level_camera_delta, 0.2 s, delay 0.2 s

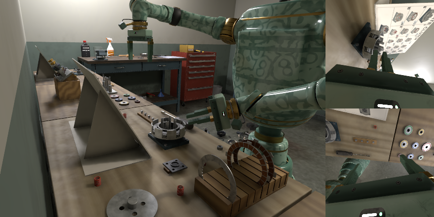R -102 81 976, -1 100 0, -78 -1 63, 110. L 101 251 663, -94 31 12, -31 -95 2, 13. Base. Camera 342, 1 31 95, 100 -2 0

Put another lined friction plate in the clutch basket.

R500500500500500500500 L534451434509479455500 B500500500
